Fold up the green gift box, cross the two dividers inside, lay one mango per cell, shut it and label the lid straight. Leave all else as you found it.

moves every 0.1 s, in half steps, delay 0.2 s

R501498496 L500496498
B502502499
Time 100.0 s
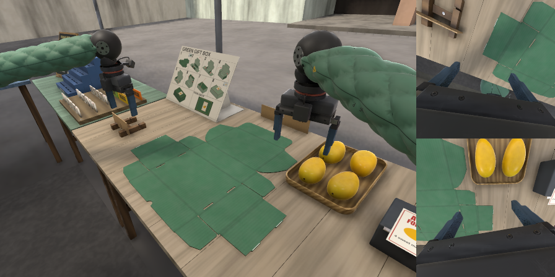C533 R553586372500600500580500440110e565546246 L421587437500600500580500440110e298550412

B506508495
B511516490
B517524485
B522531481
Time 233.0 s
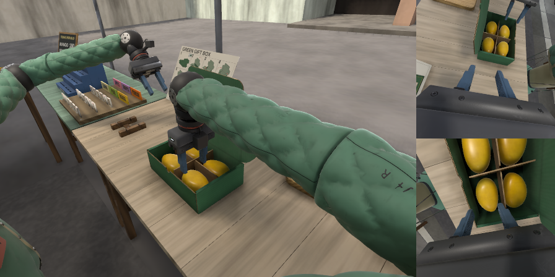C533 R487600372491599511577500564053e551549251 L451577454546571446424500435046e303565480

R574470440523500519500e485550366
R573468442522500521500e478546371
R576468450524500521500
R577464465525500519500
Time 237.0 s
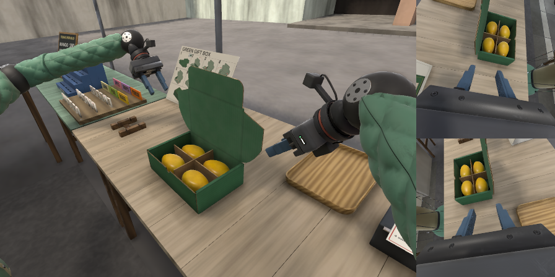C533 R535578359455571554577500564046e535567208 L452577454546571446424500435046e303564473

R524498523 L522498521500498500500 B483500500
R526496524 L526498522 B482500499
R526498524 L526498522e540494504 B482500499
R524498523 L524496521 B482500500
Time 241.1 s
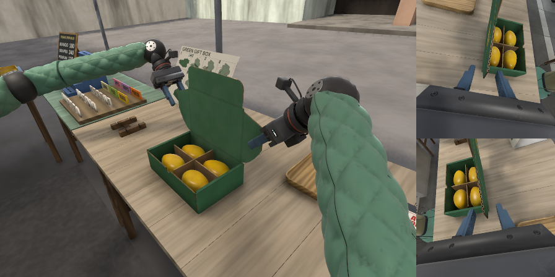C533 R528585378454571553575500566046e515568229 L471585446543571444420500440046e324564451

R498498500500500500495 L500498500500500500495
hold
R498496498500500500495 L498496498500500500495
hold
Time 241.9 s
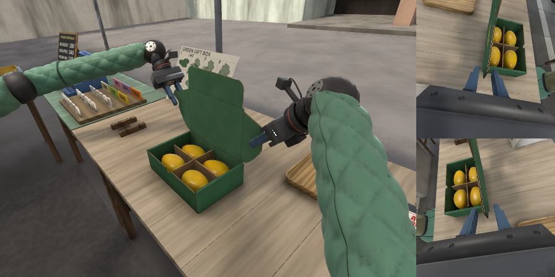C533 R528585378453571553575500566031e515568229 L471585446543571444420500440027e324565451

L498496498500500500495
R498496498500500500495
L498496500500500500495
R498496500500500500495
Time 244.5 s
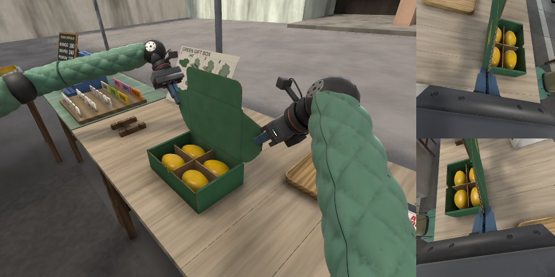C533 R527585378453571553575501566002e515568230 L471586446543571444420500439002e324565451

R480498486502538498500 L481494484500462498500e450494506
R482498488500538498500 L485496485500462498500e458490504
R482498490500538498500 L487496485502462498500
R481498492502538498500 L487496483502462498500
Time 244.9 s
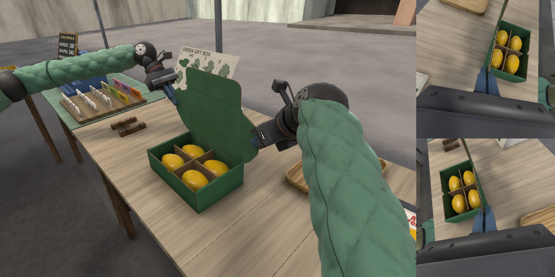C533 R525585376465570562587499549002e514567221 L468585443554570454435501424002e315563452

R479500492503538496500e495476473 L486496481500462498500
R479500492503536496500 L488498479501462496500
R477500493503536496500 L488498479503462496500
R477500493503538496500 L490498480503462496500e485468495
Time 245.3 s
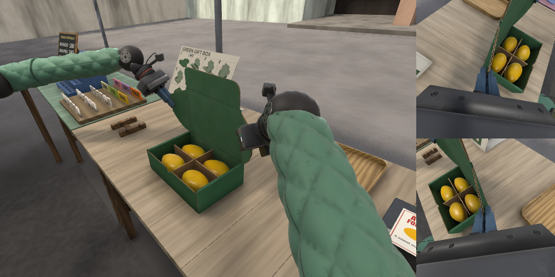C533 R521586374487569571598497521003e513561210 L466586440567569474461503408003e302558452

R476502495505538497500 L492498478503462495500e489464494
R476502495505536497500 L492500478503462495500e493468494
R476504497505536497500 L493500476504462493500e501470494
R476504499507536497500 L493500476504464493500
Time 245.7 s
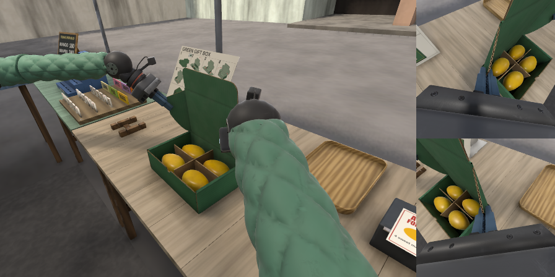C533 R517586373505567574600495497002e512556207 L464586436573567492484505401003e298552451

R476504499507536495500 L495502476502462492500
R475506501507536495500 L497502477502464492500
R475506501509536496500e505504536 L499504477502462490500
R477508503509534498500e506506542 L499504477502462490500
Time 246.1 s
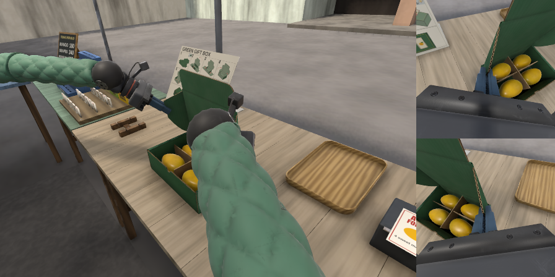C533 R513587373527563573595493471002e511552207 L463587431577563513511506401003e296547450

R479508504509534498500e507510546 L501504478502464490500
R477508503511534498500e506510552 L501504478502464488500
R476510505513534497500e504510558 L501506478502464488500
R478510506513534497500e506516558 L502506480502464488500
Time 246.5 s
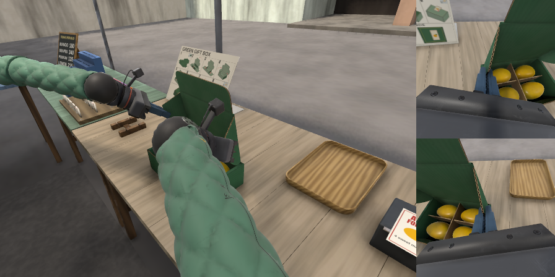C533 R508588374549555567583495444002e512553215 L463588426575556536540505409003e303548450

R480510506513532498500e506520562 L504506480501464486500
R480512506513532498500e502516568 L504506482501464486500
R480514506515530497500 L502508482501464486500
R481516504517526495500 L501510484501466484500e569514494
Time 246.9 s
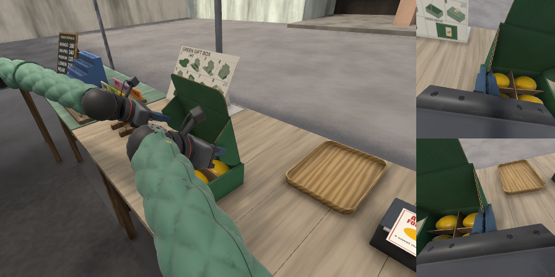C533 R504589375566547558566500425002e513554226 L463590422569548555562501421003e314550450

R482522498517516489500 L497516485508478479500e547520497
R483528492518508481500 L491522486519492477500
R486532489519498475500 L484526489525502477500
R488534487518494473500e507546493 L483530492527506477500
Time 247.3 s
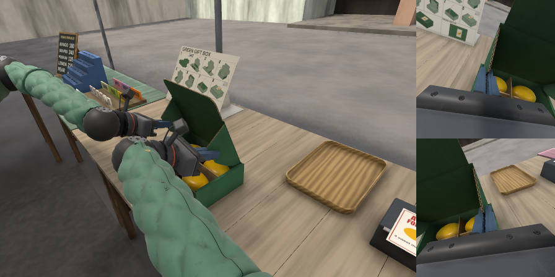C533 R500593374578532554556505417003e513559233 L463593419566533567573494431003e322554450

R493534486516490471500e504542493 L483530494527508479500
R493534486514490472500e504538491 L482528496526508483500
R496524491508492483500 L488518498517506489500
hold
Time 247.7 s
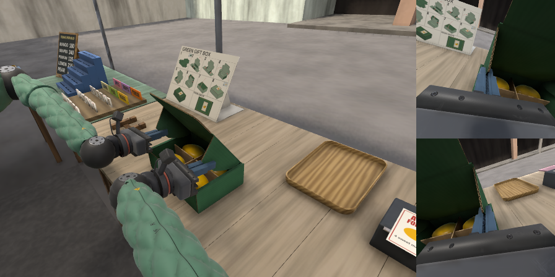C533 R498598372579511561561504421003e514565231 L460599417573511567568496427003e321561451

hold
L500498500
hold
hold
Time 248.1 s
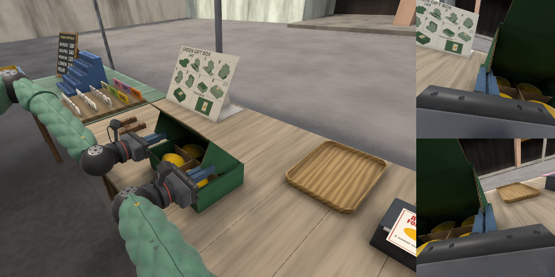C533 R498600371578505563563503422002e515568230 L459601417575505566566497425002e319564452

L500498500500500502523
hold
hold
L498498500500498500500
hold
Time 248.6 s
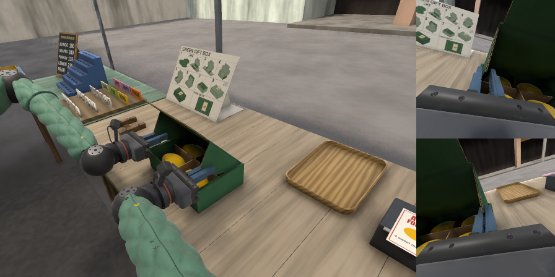C533 R498600371578505563563503422002e515568230 L459601417575505566566498425025e319564452

L498496498
L481494482e500498500
L450494455e489498502
L432484453501506506506e465488501
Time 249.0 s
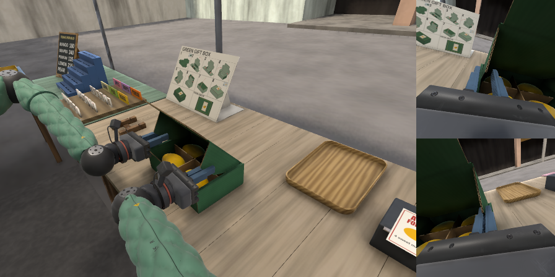C533 R498600371578505563563503422002e515568230 L459601417574505567567498426025e319564451

L437464481504514519500
L447450510507518528507
L457444520506522532500
L473442523506522532505e409442487
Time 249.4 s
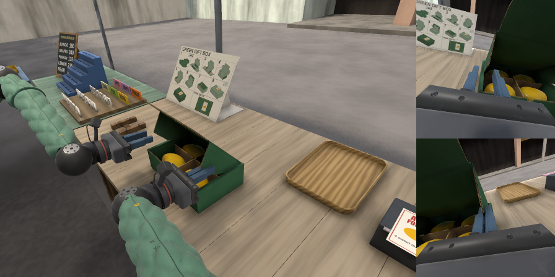C533 R498600371578505563563503422002e515568230 L446596411578511562562505422038e310560452

L485436525506522532500e424438482
L494432527506522532506e439436479
L498430528506522532500
L498430528506522532505
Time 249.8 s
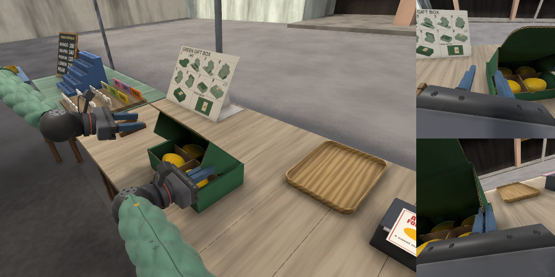C533 R498600371578505563563503422002e515568230 L441582417583529549543523413049e286545449

L498430528504522531500
L501428527505522534506
L503434523506520532500e497430473
L516436513506522532517
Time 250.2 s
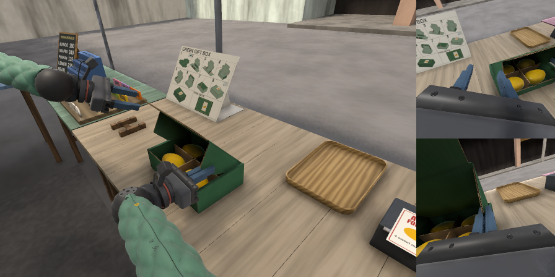C533 R498600371578505562562503422002e515568230 L441568424581546537522534409060e278532443

L530442502506522532500
L545448491505522534517
L552454484506522532500
L556460475506522532505
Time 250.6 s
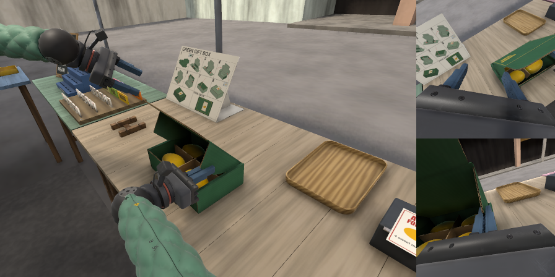C533 R498600371578505562562503422002e515568230 L447557425574562527499541409094e283518438

L552476466506522532500e596454481
L552488456508522532500e600458480
L551498449508522532500e606466479
L550506447506520530500e606476479
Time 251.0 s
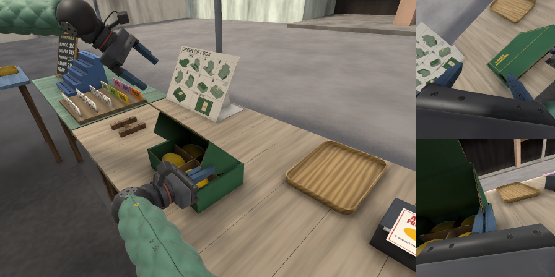C533 R498600371578505562562503422002e515568230 L457552420563575520478542412099e296509435

L550506445506520530500e611480476
L550504445506522532500e612484472
L550504445506522532500e615486468
L550506445506522532500e615492466
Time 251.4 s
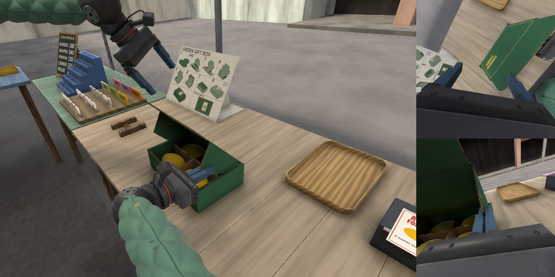C533 R498600371578505563563503422002e515568230 L468553409547587515456538419099e315502430

L550504447506522530500e616494463
L550504447506522532500e617498457
L547504448506522532500e618502453
L530522453505516524500e591512466
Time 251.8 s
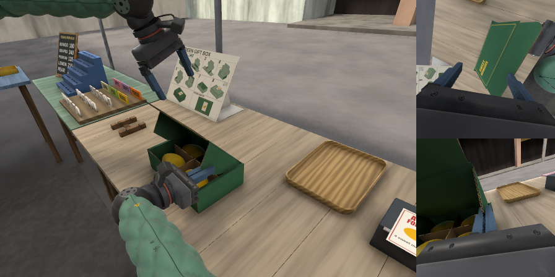C533 R498600371578505563563503422002e515568230 L480555397525596513433527431099e342498420

L499558465504508511500e544522495
L476588479e513530517
L471596484e508534522
L480598488500500500480e516538520
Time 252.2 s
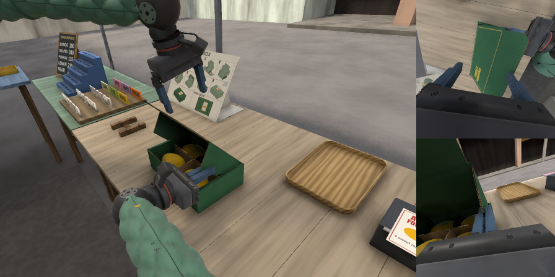C533 R498601371578505563563503422002e515568230 L482565389516598514425521437099e351500417

L495598497e525542517
L508582510503500495460e528538514
L515564515508500489460e523530509
L518538520514500482467e516514501
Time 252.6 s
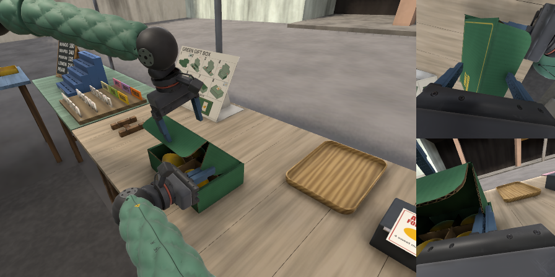C533 R498601371578505563563502422002e515568230 L480582387515598513425520437086e353504419

L517516518519500475500
L511508515524500474485
L511502515524500472500
L505502507514500482508
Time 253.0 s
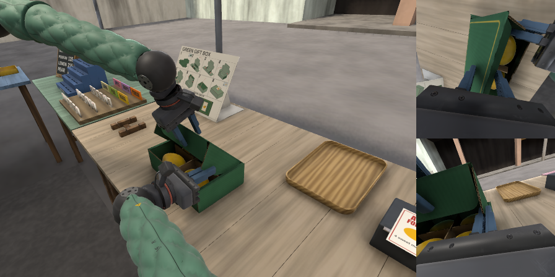C533 R498601371578506563563502422002e515568230 L485589391530592526430539441032e353504419

L498502500498500500500e512508500
L491500496487500516518
L489498494483500521500
L487496491481500521509
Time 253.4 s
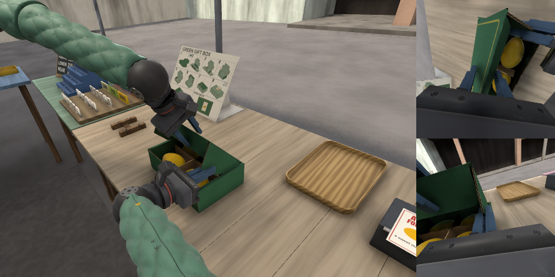C533 R498601371578506563563502422002e515568230 L485590391532591527431542442050e353503419

L486496491481498521500
L489496494484498517500
hold
hold
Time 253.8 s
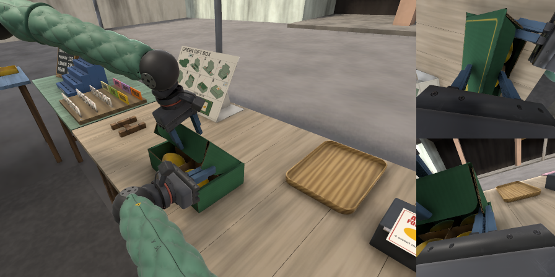C533 R498601371578506563563502422002e515568230 L483590390518597516426524437060e355507420

hold
hold
L496498499
L496500501
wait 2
R498496502500500500521
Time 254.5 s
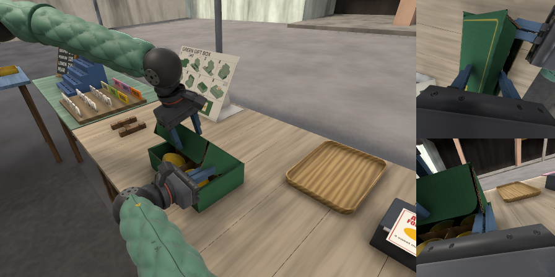C533 R498601371578506563563502422002e515568230 L482590389518597515426523437060e355508421

hold
hold
hold
R486496489
R463496472500502500500
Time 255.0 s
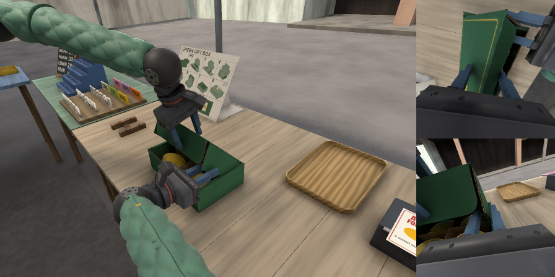C533 R498601371578506563563502422023e515568230 L482590389518597515426523437060e355508421

R445494460e500508500 L492508498505500495500e507502497
R439494457500502498500e500504502 L485520495513502486500e496494497
R462490445495500493500e500494480 L481530492519502479500e493490496
R502486431483500484500e499480436 L482532490519500477500e495490495
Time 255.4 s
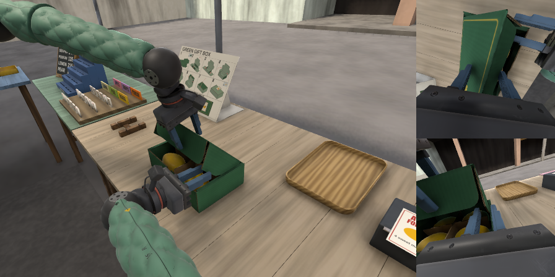C533 R491600365578506562562502422023e515568229 L482591389520596517426526438060e354506420

R541476431472500476500e494466409 L484534491519500475500e502490492
R566474448469498473500e489462414 L486534491521500476500
R578470477471498474500e489460432 L487532493519500477500
R589468496471498474500e488464451 L489532496519500477500
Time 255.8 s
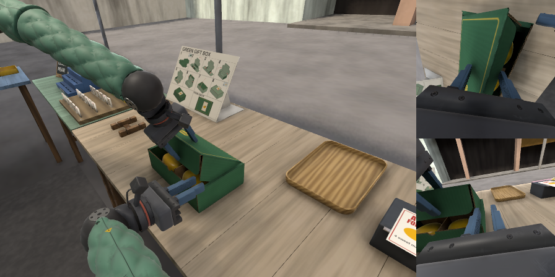C533 R491598353578505562562488422023e514564217 L479597387534590528431544443060e352503419

R593466503469498473500e488468457 L491524496509500487500
R595468497469498473500e488470457 L493508496492500509500
R591472486471498474500e488476457 L492494498479500524500
R587480473471498474500e486480450 L494490499475500532500
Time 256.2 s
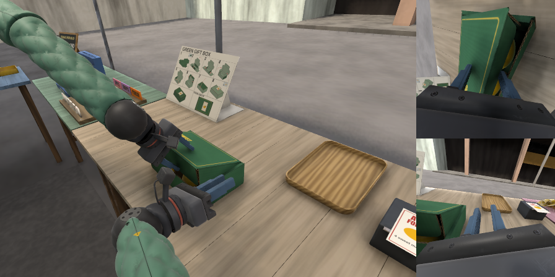C533 R510592351578503562558460429023e511555204 L478604386546580538439560449061e352501417

R583486462471498474500e485488446 L495490497475500532500
R586490450471498474500e482496437 L495488497473500531500
R580492447470498476500e485516436 L491494494474500529509
R581496443470498476500e485532436 L486510491474500529500
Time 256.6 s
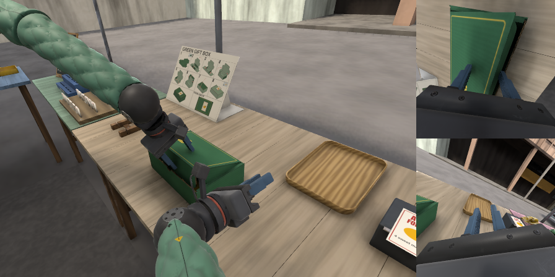C533 R531588344578501563547432443023e507550189 L477602385527594523428535440060e353505420

R583494444471498474500e484526440 L486526489476500526500
R583496444471498474500e484528448 L487538491484500519500
R583492444469498471500e484532448 L489540496489500512500
R583494442469498473500e483522452 L492534498
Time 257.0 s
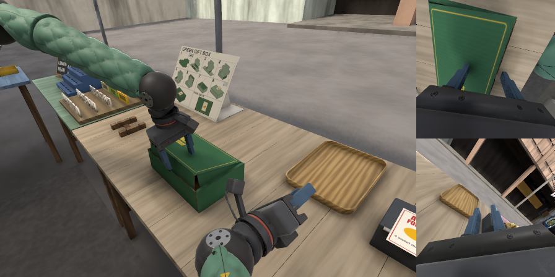C533 R547588334577501564536417458023e504554177 L475604384510599508424513437070e356511422

R581494443471498474500e485520462 L496520499
R581492443471498474500e487528465 L496510499
R583496444471498474500e489520473
R581494445471498474500e491508482 L496504499500500502500
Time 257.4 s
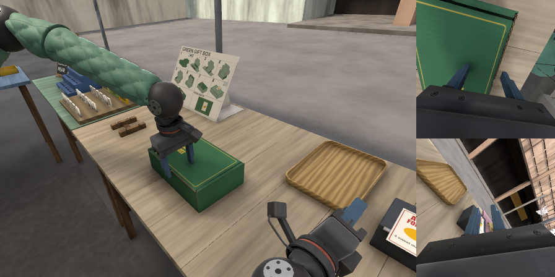C533 R567587321576500565516403482023e498561163 L474611383505600503423506436070e358515424

R562494456478500479500e494502489
R529494477490500490500
R505496495
hold
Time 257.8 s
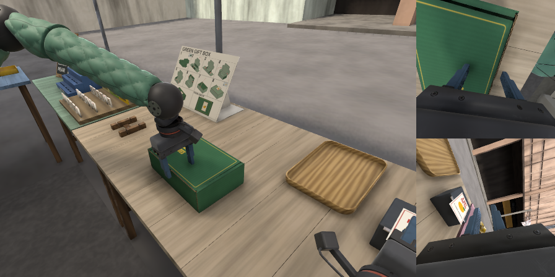C533 R582587310575500566500400500023e496562158 L474611383505600504423506436070e358515424

hold
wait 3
R496494501
hold
hold
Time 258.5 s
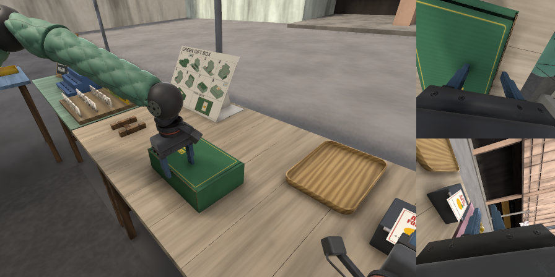C533 R582587310575500566500400500023e496562158 L474611383505600504423506436070e358515424

hold
R505538505 L503478505503500495495
R512584511 L512456513508500491473
R519608516498500500500e530528551 L530446531505500495500e515496489
R524592521e531522557 L548458547497500504476e535516491
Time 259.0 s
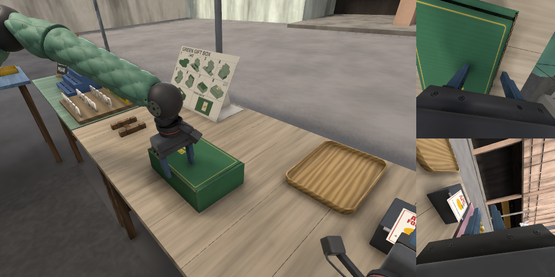C533 R583593311575500566500400500023e498565161 L475608384508600506424510436056e357513423

R532558533e531514566 L558462557492500509500e551530490
R537526536e530508563 L556464556492500509477e556532487
R525500526 L556462554492500509500e559534483
L551464549494500507500e561536482
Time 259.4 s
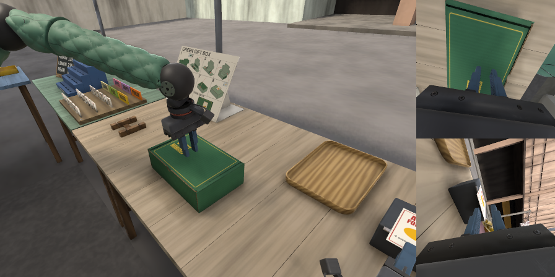C533 R590610317575500566500400500023e503567171 L486600393504600504423506436011e363516421

L532474531497500504500e548528485
Le528518492
hold
hold
